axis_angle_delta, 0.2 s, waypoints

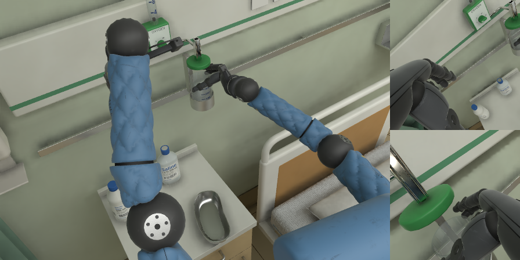R 838 -184 1248, 70 59 -41, 64 -77 0, 96, tips 17 -10 123, 29 103 124, 6 103 125, -18 103 121. L 588 116 1476, 0 0 -100, -100 0 0, 96, tips 17 13 122, 29 -106 123, 6 -107 125, -18 -107 121. Camera -34 273 1955, 65 -31 -69, -50 -86 -9

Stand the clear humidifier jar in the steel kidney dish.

right position: 0.0 0.0 -1.7; thumb: 0.0 0.0 0.0; index: 0.0 0.1 0.0; middle: 0.0 0.0 0.0; ring: 0.0 0.0 0.0
left position: 0.0 0.0 0.0; rotation: -0.31 -0.95 -0.09 0.1
